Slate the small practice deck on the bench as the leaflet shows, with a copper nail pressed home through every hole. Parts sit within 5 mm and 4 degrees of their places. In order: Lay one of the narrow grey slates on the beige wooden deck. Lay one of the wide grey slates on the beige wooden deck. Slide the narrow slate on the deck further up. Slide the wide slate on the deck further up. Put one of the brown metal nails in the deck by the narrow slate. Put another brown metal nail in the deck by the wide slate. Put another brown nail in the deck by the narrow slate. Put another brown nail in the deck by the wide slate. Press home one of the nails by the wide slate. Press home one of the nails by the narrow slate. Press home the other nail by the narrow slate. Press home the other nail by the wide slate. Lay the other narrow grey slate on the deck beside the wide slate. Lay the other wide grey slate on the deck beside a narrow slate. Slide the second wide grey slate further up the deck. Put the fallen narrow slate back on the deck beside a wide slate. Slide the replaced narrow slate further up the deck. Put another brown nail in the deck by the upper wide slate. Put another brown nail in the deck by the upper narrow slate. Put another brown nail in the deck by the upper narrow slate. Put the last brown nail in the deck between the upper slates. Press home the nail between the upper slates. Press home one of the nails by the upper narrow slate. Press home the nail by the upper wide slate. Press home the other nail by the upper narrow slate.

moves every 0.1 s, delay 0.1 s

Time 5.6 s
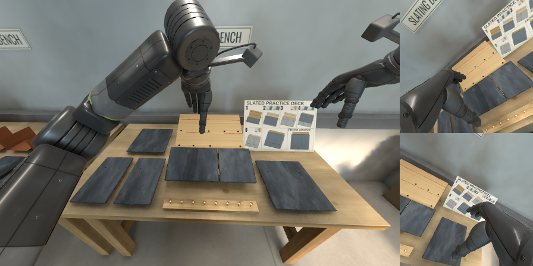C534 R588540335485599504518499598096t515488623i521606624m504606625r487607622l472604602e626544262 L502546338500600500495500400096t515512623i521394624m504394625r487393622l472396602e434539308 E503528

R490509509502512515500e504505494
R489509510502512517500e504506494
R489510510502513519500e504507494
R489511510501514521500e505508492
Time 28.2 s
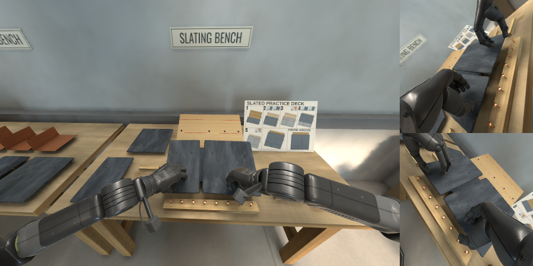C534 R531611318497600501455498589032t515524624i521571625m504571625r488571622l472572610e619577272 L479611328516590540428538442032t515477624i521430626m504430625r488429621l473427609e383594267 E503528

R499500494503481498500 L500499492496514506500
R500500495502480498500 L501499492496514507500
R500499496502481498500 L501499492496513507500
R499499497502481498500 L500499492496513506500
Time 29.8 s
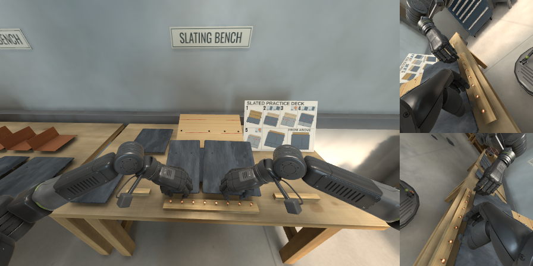C534 R531611316500599514400500506032t515524624i521571625m504571625r488571622l472572610e620573271 L480611317501599514400501503032t515477624i521430626m504430625r488429621l473427609e387581281 E503528

R500499498500499500500
hold
R500499499
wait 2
L500499498
R500499498
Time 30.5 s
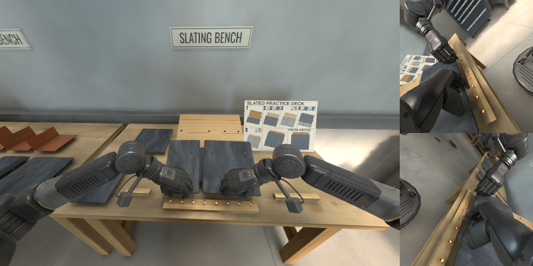C534 R531611316500599514400500504032t515524624i521571625m504571625r488571622l472572610e620573271 L480611317501599514400501504032t515477624i521430626m504430625r488429621l473427609e388581282 E503528

hold
R500499498
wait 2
Lt500501500i500498500m500501500
Lt500508502i499489502m500508496r500506498l500501500
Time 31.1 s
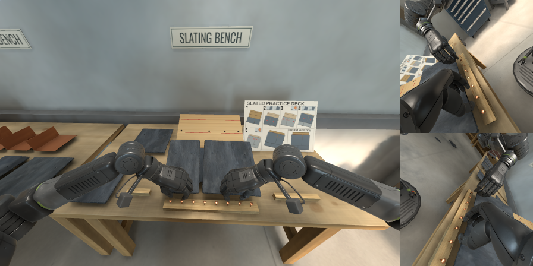C534 R531611315500599514400500504032t515524624i521571625m504571625r488571622l472572610e620573271 L480611317501599514400501504032t515477624i521430626m504430625r488429621l473427609e388581282 E503528

Lt500520502i497477502m501519479r501521486l503514496
Lt500529499i495471498m502525460r502531465l506531480
Lt501527497i496477496m502517458r502523456l506532462
Lm501505475r501510465l502519460
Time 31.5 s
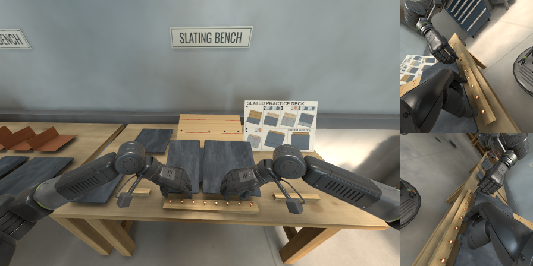C534 R531611315500599514400500504032t515524624i521571625m504571625r488571622l472572610e620573271 L480611317501599514400501504057t515500626i517403627m505454594r489457596l478451597e388581282 E503528

Lm501502491r501501482l501504472
Lm500500495r500500494l501499491
Lr500500498l501500498
Rt500499500i500501500m500499500 Lr500500498l501500498
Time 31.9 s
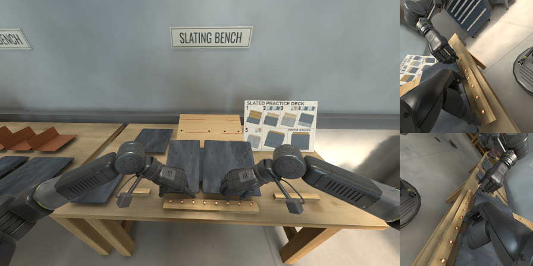C534 R531611315500599514400500504032t515524624i521571625m504571625r488571622l472572610e620573271 L480611317501599514400501504072t516512623i516395624m506456576r490461570l479462563e388581282 E503528

Rt499491502i499510502m500492496r500494498l500499499 Lr500500498l500500498
Rt499479502i497523502m501476477r501481486l503486495 Lr500500498
Rt500470499i495529499m501476462r502470466l506471481 Lr500500498l500499499
Rt501473497i496523496m503485461r502478455l506470463
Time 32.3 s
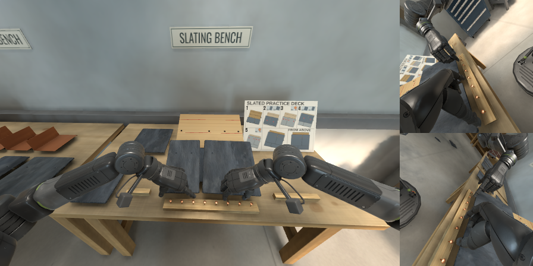C534 R531611315500599514400500504046t514510626i519588628m503553611r488557613l474563607e620573271 L480611317501599514400501504072t516513623i516395624m506456574r490461568l479462561e388581282 E503528

Rm502496476r501490461l504483458 Lr500499499
Ri499505498m500498489r501498482l501495473
Rm500499494
Rm500500496r500500498
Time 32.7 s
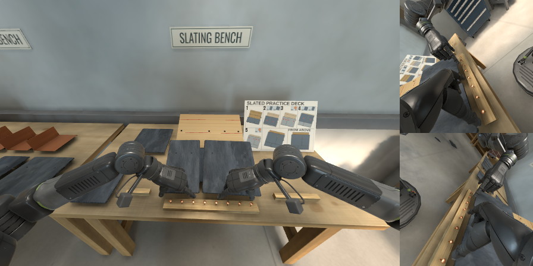C534 R531611315500599514400500504070t515488623i515602625m506543578r490540570l479539563e620573271 L480611317501599514400501504072t516513623i516395624m506456574r490460566l479461560e388581282 E503528

R499504502r500500498l500500498 L500504501
R497512506501501500500m500500499r500500498 L500512505500498500500e501502500
R496517508501502500500r500500498l500500498 L501517508
R498515508500502500500 L501516508
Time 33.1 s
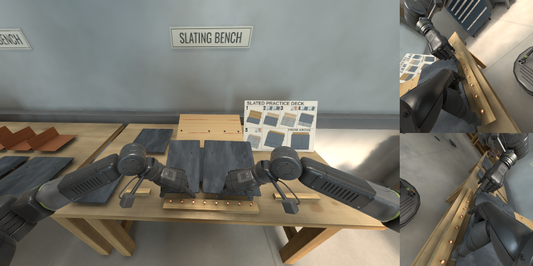C534 R530615317500599514400500505070t515488623i515602625m506544575r490540568l479539561e619574271 L480614319501599514400500502072t516513623i516395624m506456574r490460566l479461560e388582282 E503528

R499511506 L501512506500499500500
R500508506 L500508505
R500503507 L500503507
R500499509l500501499 L501499509
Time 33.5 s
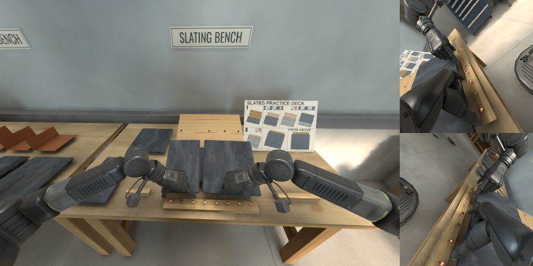C534 R530619320500599514400500506070t515487623i515602625m506543575r490540566l479538560e618577272 L480619322500599514400500501072t516513623i516395624m506456574r490460566l479461560e389584282 E503528

R500496510 L501496510500501500500
R500494512501499500500e495495507 L501495512t498499500
R499493515t495501500i498505498 L502494514t496499500i498499500
R499493516501499500500 L502493515t494499500
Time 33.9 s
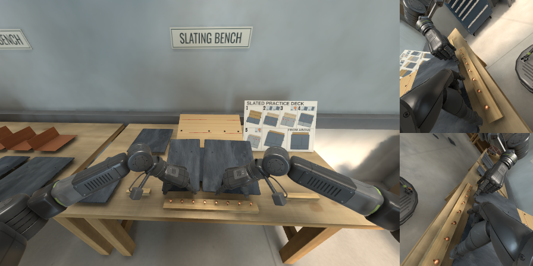C534 R529619325500599514400500505070t520487623i517602625m506543575r490540566l478539559e616577275 L481619326501599513400500502072t519512623i517395624m506456574r490460566l479461560e391584285 E503528

R499494516t492500500i497506498 L501494515501501500500t493500500
R500493516501499500500t490500500i497505498 L501494514i497499499
R500493516t489500499i497505498 L501494514t493499500
R500493516t488500499 L501493515t493498500i498498499
